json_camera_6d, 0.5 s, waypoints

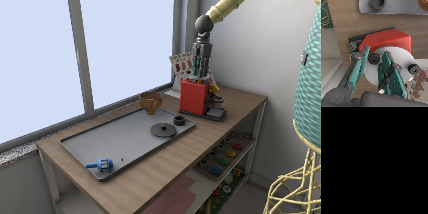R 205 -178 1106, -1 91 42, -51 -36 78, 30. Base. Camera 1327, 1 -91 -42
{"arm": {"position": [0.205, -0.178, 1.106], "rotation": [-0.860, 0.206, -0.467, -0.511, -0.362, 0.780], "gripper": 0.030}, "base": [0.000, 0.000, 0.000]}

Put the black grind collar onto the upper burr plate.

{"arm": {"position": [0.178, -0.192, 1.073], "rotation": [-0.952, 0.119, -0.283, -0.307, -0.398, 0.864], "gripper": 0.046}, "base": [0.000, 0.000, 0.000]}
